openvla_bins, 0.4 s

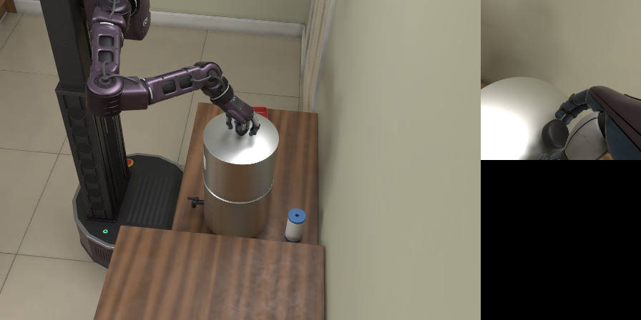R 2 -88 1564, -4 67 74, 96 22 -15, 47, tips 13 9 104, 20 69 105, 5 70 105, -8 34 56, -18 33 50. Base. Camera 1368, 4 -67 -74

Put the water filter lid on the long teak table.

128 128 128 128 128 128 40 128 141 128 128 117 128 128 118 128 128 128 128 128 128 128 128 128 128
